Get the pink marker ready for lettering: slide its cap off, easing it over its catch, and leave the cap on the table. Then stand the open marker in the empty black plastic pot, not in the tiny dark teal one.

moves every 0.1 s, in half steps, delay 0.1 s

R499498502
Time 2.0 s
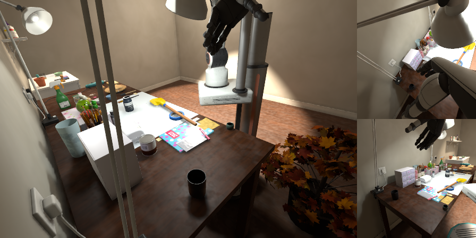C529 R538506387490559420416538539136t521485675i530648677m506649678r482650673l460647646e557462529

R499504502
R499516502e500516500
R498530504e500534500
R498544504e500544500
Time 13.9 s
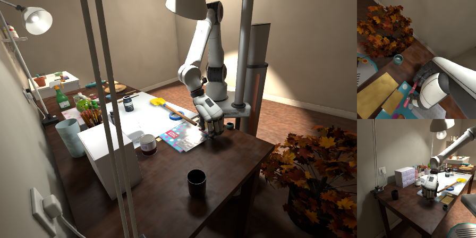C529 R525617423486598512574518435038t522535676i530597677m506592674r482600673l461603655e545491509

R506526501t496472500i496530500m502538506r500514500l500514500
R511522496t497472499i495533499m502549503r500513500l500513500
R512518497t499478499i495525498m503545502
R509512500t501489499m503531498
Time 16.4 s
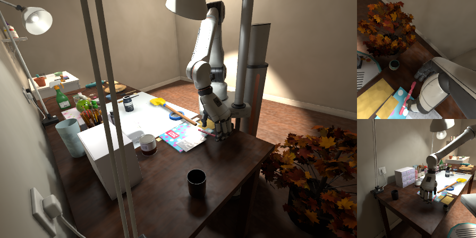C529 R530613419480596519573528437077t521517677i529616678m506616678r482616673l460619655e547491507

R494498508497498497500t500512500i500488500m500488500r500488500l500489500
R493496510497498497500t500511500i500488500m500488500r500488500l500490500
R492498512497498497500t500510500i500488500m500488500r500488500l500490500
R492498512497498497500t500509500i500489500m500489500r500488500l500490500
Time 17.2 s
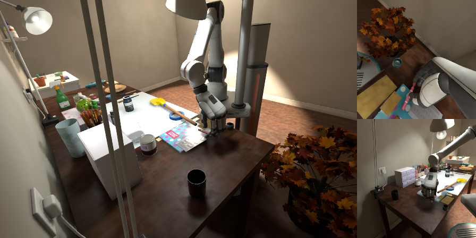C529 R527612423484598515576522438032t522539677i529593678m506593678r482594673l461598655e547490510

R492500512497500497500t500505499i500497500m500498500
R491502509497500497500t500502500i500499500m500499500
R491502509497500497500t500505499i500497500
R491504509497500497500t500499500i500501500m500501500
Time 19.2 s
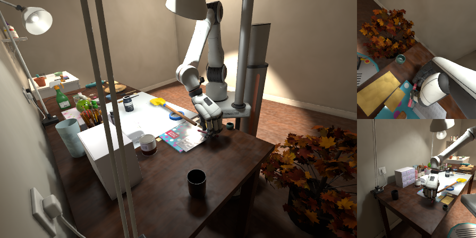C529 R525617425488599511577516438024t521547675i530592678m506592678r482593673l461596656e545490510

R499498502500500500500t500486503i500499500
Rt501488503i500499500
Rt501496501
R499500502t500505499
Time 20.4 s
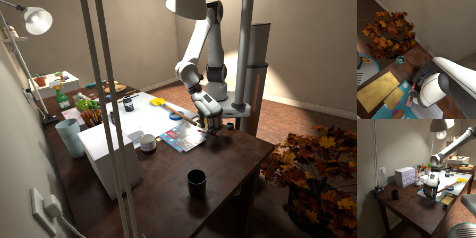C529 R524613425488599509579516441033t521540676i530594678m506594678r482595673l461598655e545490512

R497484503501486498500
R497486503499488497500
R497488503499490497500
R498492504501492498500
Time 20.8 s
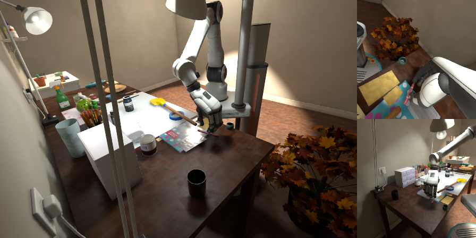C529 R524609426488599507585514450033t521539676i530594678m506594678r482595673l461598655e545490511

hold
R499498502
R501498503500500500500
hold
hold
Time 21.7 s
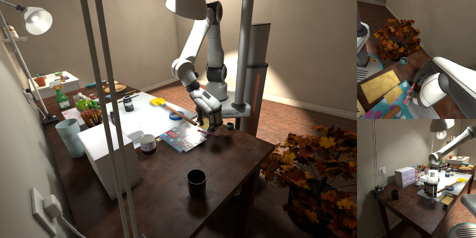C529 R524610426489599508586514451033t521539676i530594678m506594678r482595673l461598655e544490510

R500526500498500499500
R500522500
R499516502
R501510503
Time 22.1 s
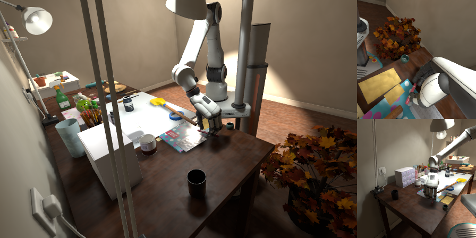C529 R523616426489599507586513451033t521539676i530594678m506594678r482595673l461598655e543491508

R501508503
R501508503
R501510503502500501500
hold
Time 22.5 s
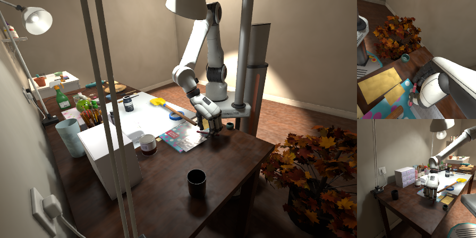C529 R524617426489599507586514451034t521539676i530594678m506594678r482595673l461598655e542492507

R499510502
hold
R500510504499500497500
hold
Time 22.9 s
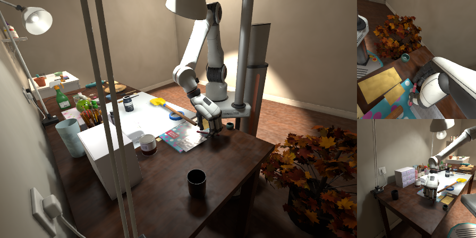C529 R523617426488599508586515451034t521539676i530594678m506594678r482595673l461598655e543492507

hold
R498504504496500494500t500499501
R498496505494498489500
R497490507492496488500
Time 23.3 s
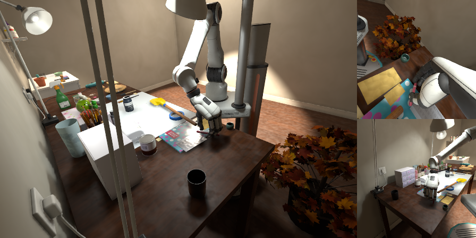C529 R524617426489599506586513451034t521539677i530594678m506594678r482595673l461598655e543492507

R496486505494492489500
R492486503497482492500
R487492499498476495500t500501500
R491498500499478497500
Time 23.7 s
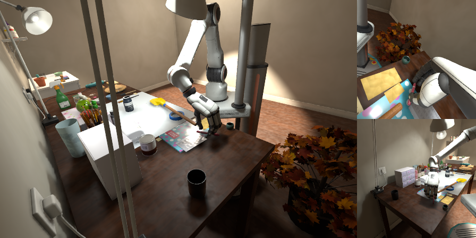C529 R522614426496600501592504461034t521538677i530594678m506594678r482595673l461598655e539493505

R497506503501482498500
R501508503
R501508503
R501506503
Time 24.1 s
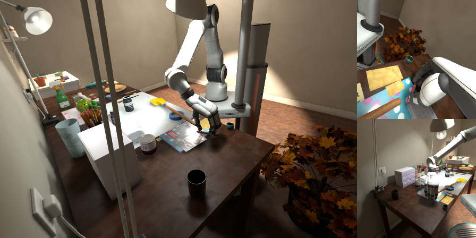C529 R522616426497600502595504469034t521539677i530594678m506594678r482595673l461598655e538494503

R501508503t500500499
R502510501500500500500
R502512501
R501512503
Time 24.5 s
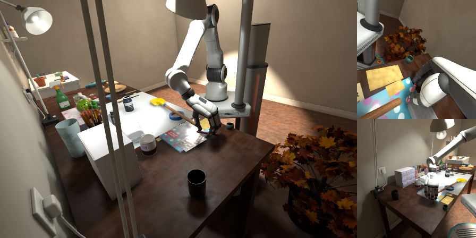C529 R522616426496600502595505469034t521539676i530594678m506594678r482595673l461598655e538494503

Rt500499500
Rt500503500i500498500m500499500
Rt500507499i500496499m500498499
Rt501511498i500494499m500497499
R504516502501500503500
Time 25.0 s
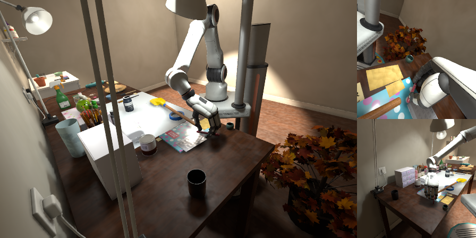C529 R521616426495600502595505469030t522540676i530590677m506592677r482595673l461598655e538494503

R506520501503502508500t500499501i500504501m500502501
R508522501505504509500t499497501
R507522503503502503500t499497502i500505501
R503520503
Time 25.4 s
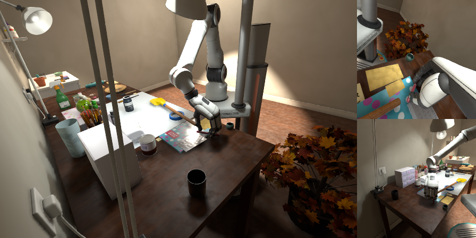C529 R522617425487599505593513467033t522539676i530594678m506593678r482595673l461598655e540493503

Rt499499501
R499500502500500500500m500502500
Rt498499501
Rm500501500
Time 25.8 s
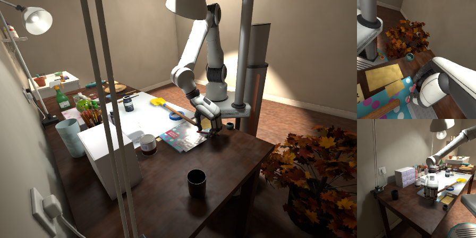C529 R522617425486599506593515467035t521538677i530594678m506594678r482595673l461598655e541493504

Rt500501500
hold
R501504503t500500499
R502512505502500501500m500499500
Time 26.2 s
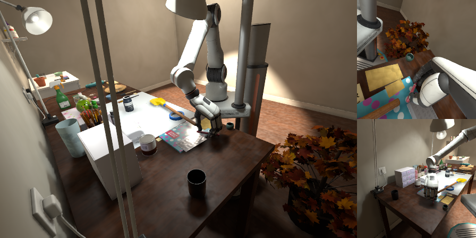C529 R522617425487599505593514467034t521538677i530594678m506595678r482595673l461598655e541493504

R502520505501500503500t500497499i500503500m500503500r500503500l500503500
R504526506501500503500t501494500i500507500m500507501r500506500l500506500
R504530506501500503500t501494500i500508500m500508501
R505530504i500510501m500510502
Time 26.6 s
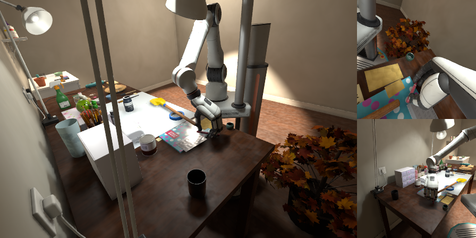C529 R522617425484599506593517467036t521536676i530593677m506593676r482599673l461602656e541493504

R505528504t501494501i500511502m500512503
R507528503i499512502m501512503
Rt501498501i500501500m500502501
R501524507499498493500t501508500i500493499m500495499
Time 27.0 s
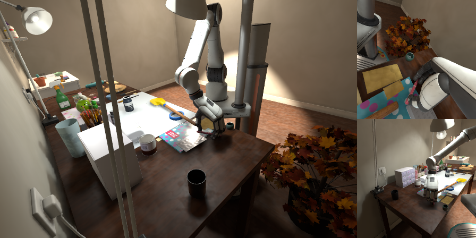C529 R524618424481598507592520467053t521530676i530604678m506605678r482601673l461604655e542493503

Rt501519497i500487498m500491498
Rt502530494i499484497m500490498
Rm500493498
Rt502526494i499492498m500497499r500495500l500495500
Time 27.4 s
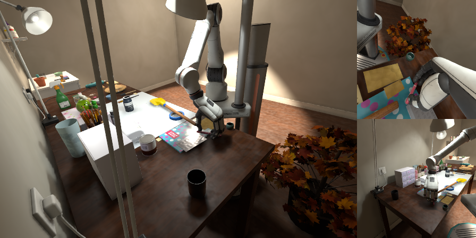C529 R523618425481598507592521467038t521534676i530591676m505596677r482601673l461604655e542493504

R505522502499500488500t502514497i500503500m500503500r499500500l500499500
R508522501497500488500t501492501i500514501m500511501r500508500l500508500
R510520502t500479503i500520502m500512501r500514500l500514500
R509518504498500490500t499476504i500518502m500512501
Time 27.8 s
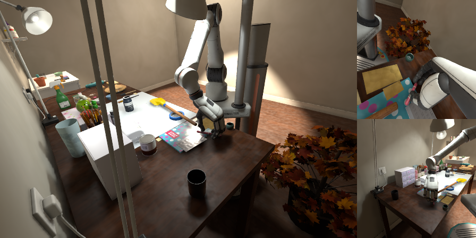C529 R525618424483598506593518467037t522541673i530598677m505602677r482604673l461607656e542493503

R505516504t499476504i500509501m501509501
R501516503497500492500t500477503i500503500
R501516503t500479502m500502500
R500512504t500485501
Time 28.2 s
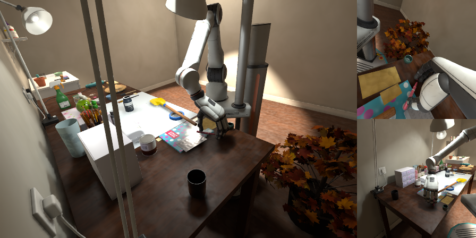C529 R527618423486599505593515467069t521521677i530611678m506612678r482612673l461614656e542493503

R499504506
R500496504500500496500t501497500
R501490503501500503500t501502500m500500501
R504486502503500508500t501507500
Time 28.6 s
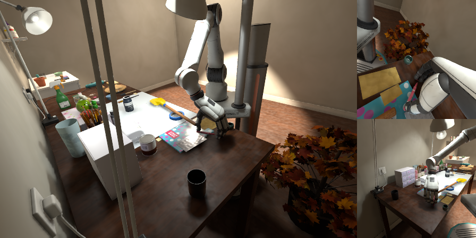C529 R527617424487599506593515467080t521510677i530611678m505612678r482612673l461614656e542493503

R506484501505500513500t500510499m500499500
R505484498505500513500t500509499
R505484498504500511500
R504486500503500508500t500503500
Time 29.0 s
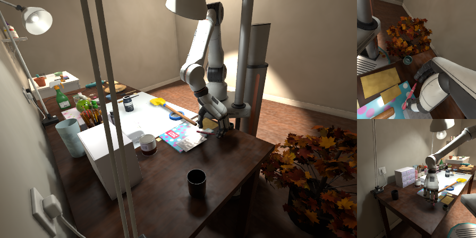C529 R528614423477597510591525468069t522521676i530611678m505611678r482612673l461614656e545492505

hold
hold
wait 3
Rt500498501i500503501m500498499
Rt500488502i498514503m501479489r500487496l501496499
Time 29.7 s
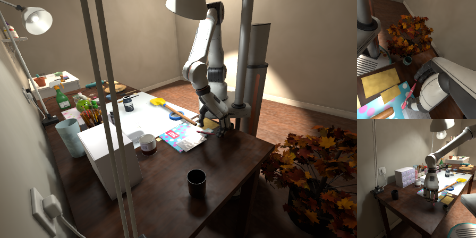C529 R528613423475596510591527468068t522522677i530612678m505610678r482612673l461614656e546492506

Rt500476501i495527501m501463468r501465479l505471493
Rt501474500i493527499m503456446r503447445l509444468
Rt500474497i494523496m503472442r503461435l508448443
Rr502482446l503472441
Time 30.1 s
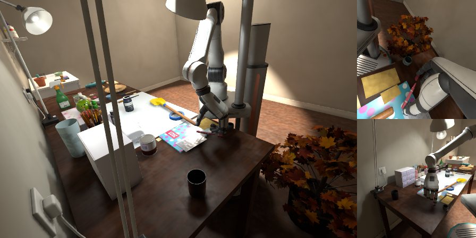C529 R528613423475596510591527468086t522497678i524641679m508567634r484564635l468569637e546492506

Rm500499484r501498474l500496464
Rm500500495l501501485
Rr500500497l501501494
Rl501500497
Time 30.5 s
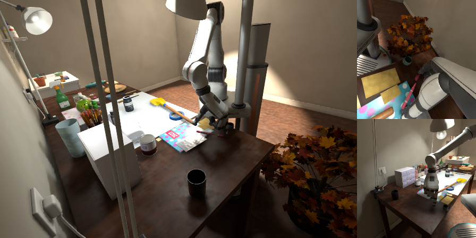C529 R528613423475596510591527468098t522485675i522646677m509562606r486557595l469555587e546492506

hold
hold
R502480501499502502500t500507501i500496501
R502464501498506504500t500513501i500490501r500501500
R502462501499512506500t500515501i500488501
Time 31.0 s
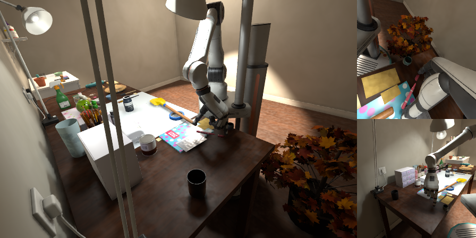C529 R528610423475596510590527467092t522489676i522642678m509562606r486556594l470555585e547491508

R501474503498518510500t500512500i500491499
R503482503497522512500t499512500i499491499
R505486504497524512500t499512500i499490500
R504488502497524512500t500513500i500488500
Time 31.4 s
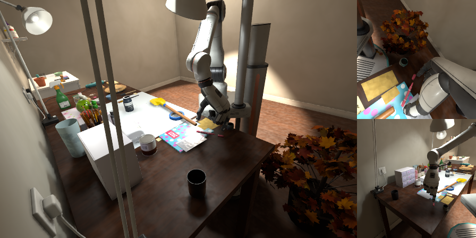C529 R528605424469594513583533454068t521506677i521629678m509562606r486557594l470555585e550489514

R502490501497522512500t500511500i500488500
R503490499497522512500t501509498i500489498
R503492499497522512500t500509494i500488489
R503492499496522514500t500509486i501488482
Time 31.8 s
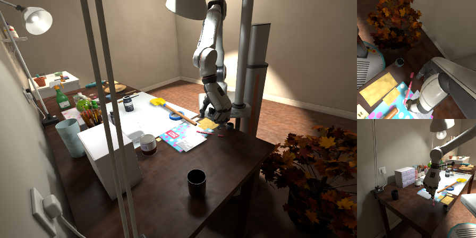C529 R529603424465592517572538442049t521518676i521615678m509562606r486557594l470555585e552488518

R503494499495522511500t501509484i502489482
R503494499495522511500t500503491i502490489
R502494501495522511500t502505491i502490496
R501494498494524513500t501509494i501491499
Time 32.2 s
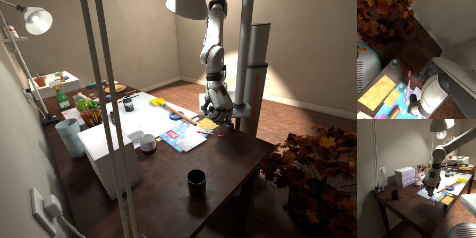C529 R529602423460589521557542429030t522529661i523600658m509562606r486557594l470555585e554488522

R501496498493522510500t502512495i501493500
R501498498493522510500t501509498i501495500
R500498500495522511500i501494500
R501498498493524510500t500505500
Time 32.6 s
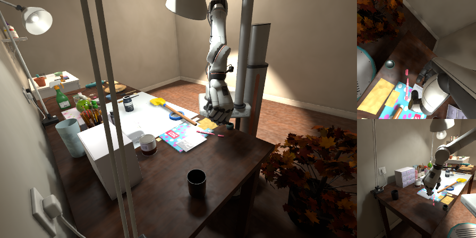C529 R529601423457587524540542419014t524540655i525590657m509561605r486557594l470555585e555487524

R501498498493522510500t500499500i500497499r500500499l501500499
R500498500493522510500t500506497i501491496m500500497r500500497l501501497
R500500500491522511500t500502500i500500499m500501500r500500499l501500500
R498502499491522511500t500501500i500501500r500500501
